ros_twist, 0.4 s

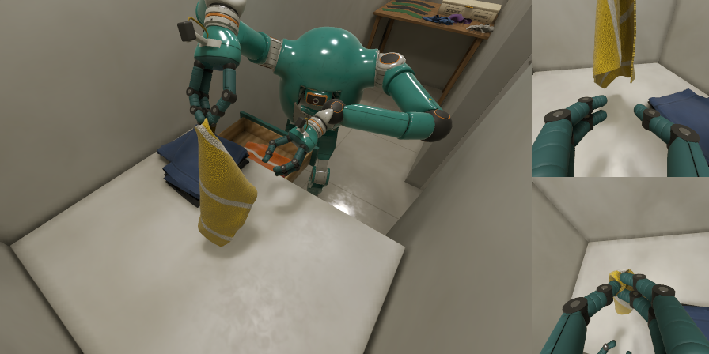R 736 -198 1222, 68 1 -74, -24 -94 -23, 0, tips 0 -8 147, 12 8 148, -12 2 146. L 613 -94 997, 71 -60 -37, -64 -76 -1, 36, tips 0 27 145, 12 -26 147, -12 -26 147. Base. Camera 1078 -16 1490, -64 -13 -76, -23 97 2

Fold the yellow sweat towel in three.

right_twist: {linear: {x: -0.001, y: -0.003, z: 0.001}, angular: {x: -0.33, y: 0.01, z: 0.37}}
right_gripper: {position: 0.000}
right_thumb: {thumb_x: 0.000, thumb_y: 0.000, thumb_z: 0.000}
right_index: {index_x: 0.000, index_y: 0.000, index_z: 0.000}
right_middle: {middle_x: 0.000, middle_y: 0.000, middle_z: 0.000}
left_twist: {linear: {x: 0.001, y: -0.001, z: -0.006}, angular: {x: 0.00, y: 0.00, z: -0.03}}
left_gripper: {position: 0.036}
left_thumb: {thumb_x: 0.000, thumb_y: 0.000, thumb_z: 0.000}
left_index: {index_x: 0.000, index_y: 0.000, index_z: 0.000}
left_middle: {middle_x: 0.000, middle_y: 0.000, middle_z: 0.000}
cmd_vel: {linear: {x: 0.000, y: 0.000}, angular: {z: 0.000}}
